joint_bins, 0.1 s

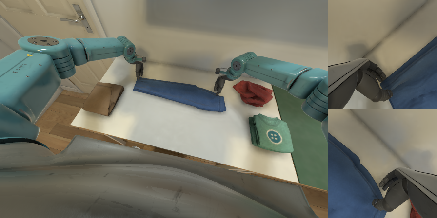R joints 85 26 -104 58 82 -57 40, 588 -214 40, -41 2 -91, 91 -4 -41, 37, tips 15 21 124, 21 73 125, 4 73 125. L joints 84 32 -103 57 80 -52 37, 610 276 43, -31 -2 -95, -95 -7 31, 36, tips 15 -21 125, 21 -72 126, 4 -73 125. Torso joints 313. Base. Head 12 62. Camera 129 13 569, 46 10 -88, 21 -98 0

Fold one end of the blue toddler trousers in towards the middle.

132 131 128 134 127 126 131 98 128 128 128 128 128 128 128 128 128 132 131 128 134 127 126 131 96 128 128 128 128 128 128 128 128 128 124 128 128 128 128 128
